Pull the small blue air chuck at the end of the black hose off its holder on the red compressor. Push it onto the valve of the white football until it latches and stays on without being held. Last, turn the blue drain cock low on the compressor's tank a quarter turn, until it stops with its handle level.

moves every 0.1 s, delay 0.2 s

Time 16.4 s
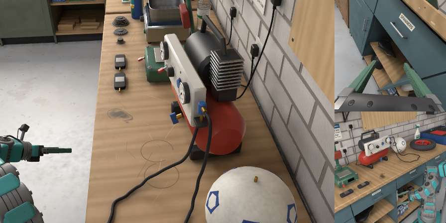C537 R397755531568550554573457447080e378703443

hold
R500497500
R500491500e500491500
R501483500e500483500
R501477500e500478500
R501473500e501477500
R500475500e501478500
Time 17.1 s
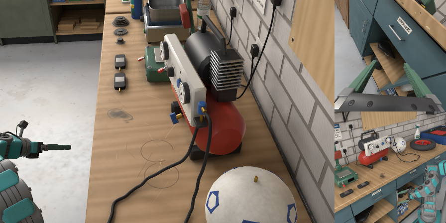C537 R397747531568550554573457447080e378697443

R501480500e500480500
R501481500e499480500
R501479500e500479500
R500479500e500479500
R501484500e498481500
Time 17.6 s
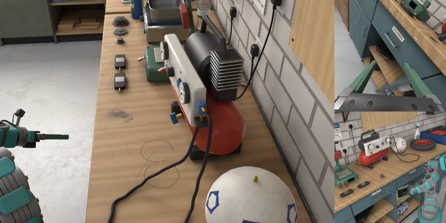C537 R397736531568550554573457447080e379685443

R501492500e498487500
hold
hold
hold
hold
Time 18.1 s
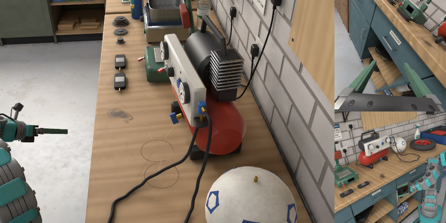C537 R397732531568550554573457447080e378680443

R505492501502501501460
R512484503504502501460
R518476504506504501460
R523469505509504500500
R529464506511504498500
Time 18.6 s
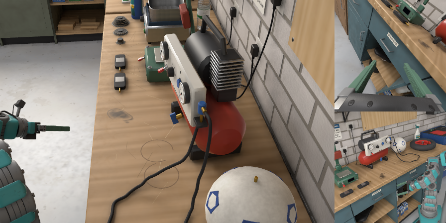C537 R402725532569548554572461442080e379679441

R534460505512504496460e500500489
R537458504513503494464e500501488
R537458502513502492500e497503486
R536463498512502491500e501505487
R533467496511501491500e503507487
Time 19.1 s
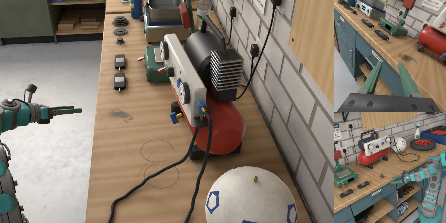C537 R420704535576530558565470430037e379679435

R531470494509501491500e499507487
R528475492508500491500
R527479491507500492500
R525480489506500493500
R524482488505500493500e500509488
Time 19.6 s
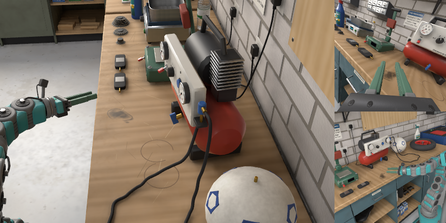C537 R436689531580508559559472424028e378682429

R524483486505500494500e513515485
R525483485505499494500e519519486
R525483482505500495500e515520485
R525484480505500495500e505516487
R526484479504500495500e498512488
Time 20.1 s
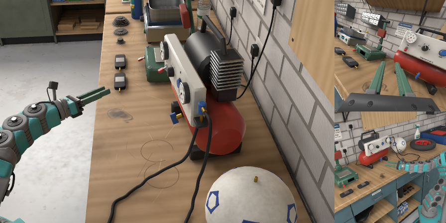C537 R449679523580493559555473421028e383690422

R528484475504500496500e496511487
R529484470504500497500e498510486
R530484466504499498500
R532484464504499499500
R533485461503499500500
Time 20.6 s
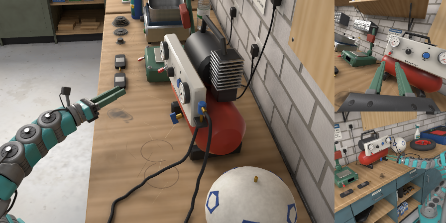C537 R466670506579483558554476419028e381695415

R533486461503499501500
R531486461503498502500
R530486460503498503500e488472516
R530489461502497504500e500475516
R530489459502497505500e511479512
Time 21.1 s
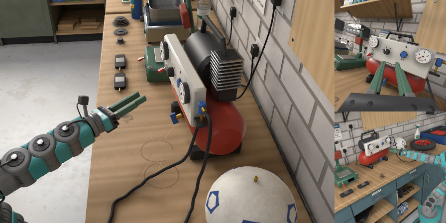C537 R482662487579483559557482420028e373683418

R530489459502497506500e520483507
R531490459501497507500e528487501
R531490460501496507500e535490496
R531490461502496508500e540493491
R529492465502496508500
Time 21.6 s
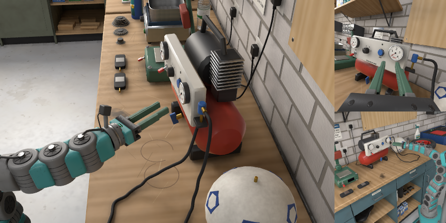C537 R498656464576492564563491423028e385674422

R527493471501497507500
R522495481501498505500
R518496490501498502500
R511498496501499501500
hold
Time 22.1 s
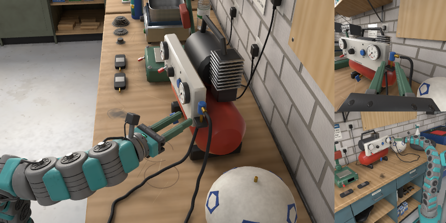C537 R511654451573500568568500427028e404673417

hold
hold
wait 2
R500499501
R500498501
hold
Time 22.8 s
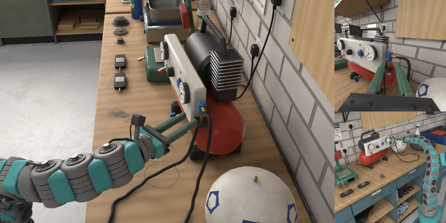C537 R512653451573500568568500427028e405673417

hold
R500500502
R505501507
R510502512
R512503514499500500500
R511502514
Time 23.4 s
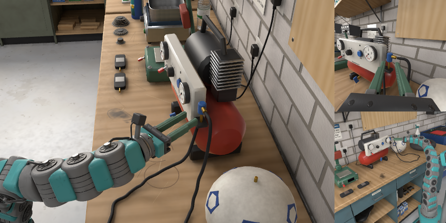C537 R514653452573500568568500427028e407673419

R510501512
R509500510
R507500509
R506499508
R503498505
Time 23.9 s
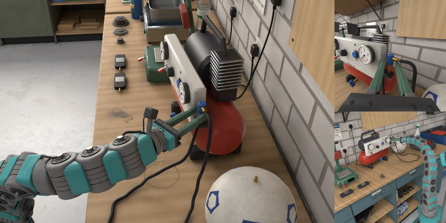C537 R520654458573501568568500427028e413674422

hold
hold
R499499501500500499472
hold
hold
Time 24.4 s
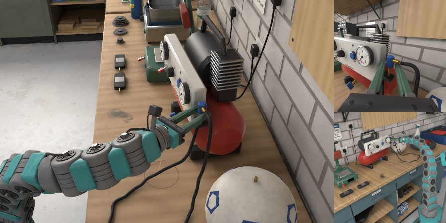C537 R521654460573500568568500427028e414674423

hold
hold
hold
hold
hold
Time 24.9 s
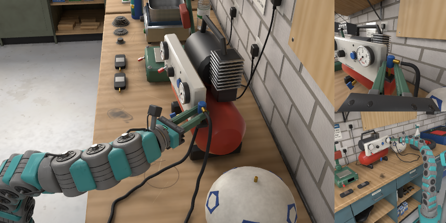C537 R521654460573500568568499427020e413674423

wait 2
R499495501
R499491500
R498487498
R498487495500502500500
R497485487500504500500
R497484477500506499500
R499486466500510499500
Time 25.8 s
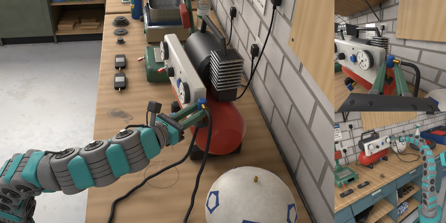C537 R521649458574500567567500426020e414672423

R501489458500514500500
R503492456500516500500
R506495455500517500500
R507497455500518499500
R507498456500519499500
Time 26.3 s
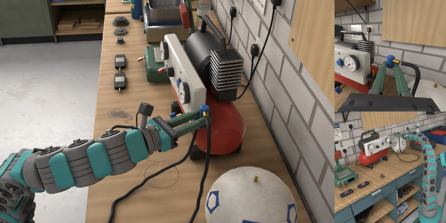C537 R522644437587500548548500413020e409670421

R509499458500519500500
R514501460500518500500
R526504466500518500500
R536506473500517500500
R540508484499513500500
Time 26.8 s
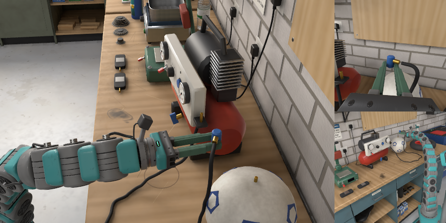C537 R529644414598500518518500402020e411670424

R538508492499510499500
R529509497500507499500
R519512499500504499500
R510513500500502499500
R504515501
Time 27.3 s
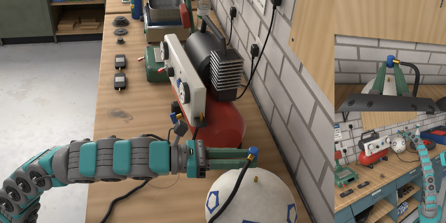C537 R547649407600500498498500400020e426675428

R501516500
R499513500
R499508501
hold
hold
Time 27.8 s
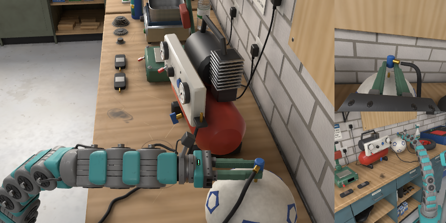C537 R549657407600500497497500400020e425676429

hold
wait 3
R499498501
hold
hold
R499499501
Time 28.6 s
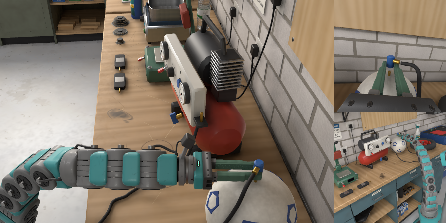C537 R549657407600500497497500400020e425675430

hold
R499501501
R499504501
R499506501
R499506501
R499506501
R500506500
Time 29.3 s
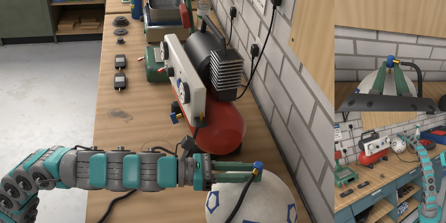C537 R549659407600500497497500400020e424676430

R501506500
R502508500
R503510499
R503513499
R503513499
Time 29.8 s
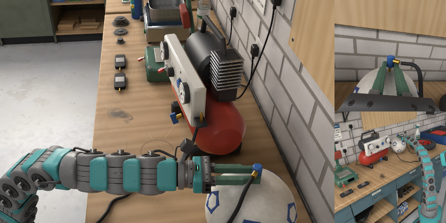C537 R549660407600498497497499400020e424676429

hold
R503513499
hold
hold
hold
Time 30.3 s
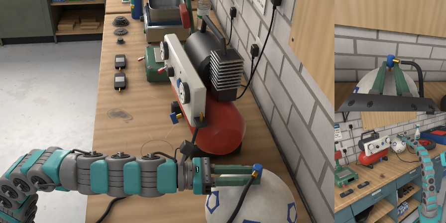C537 R549661407600497497497500400020e423676429

R503509499
R502505499
R500502499
R499498500
R499496500
R498494500
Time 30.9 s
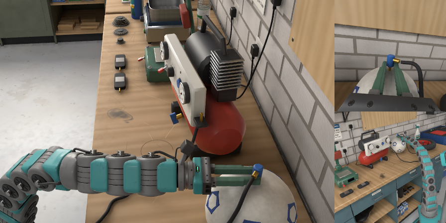C537 R549661407600499497497500400020e424676429

hold
hold
hold
hold
R499499500
R499500500500500500512
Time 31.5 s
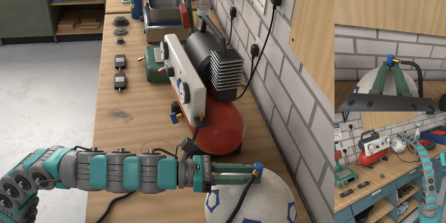C537 R549660407600500497497500400020e424676430

R499500500
hold
hold
R498501501
R491500501
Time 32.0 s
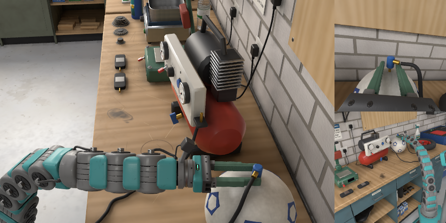C537 R549660407600500497497500400032e424676430

R483500502
R475502507
R470505514499499500500e465493500
R466509524499497500500e459495499
R467513531499496500490
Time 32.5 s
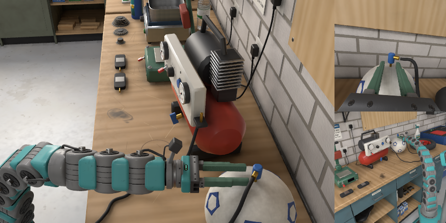C537 R539661410600499498498499400032e412673430

R468514536499496500500
R470517539499497500500
R472518540499497500500
R473516540500497500500
R476517540500498500500
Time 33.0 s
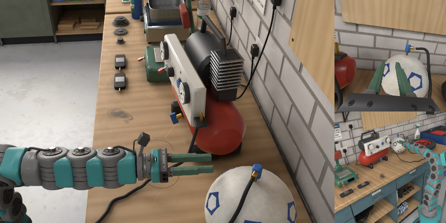C537 R522670429600497504504498400022e391675428

R478518542
R480517543499499500500
R482517544
R484517545500499501500
R485516545
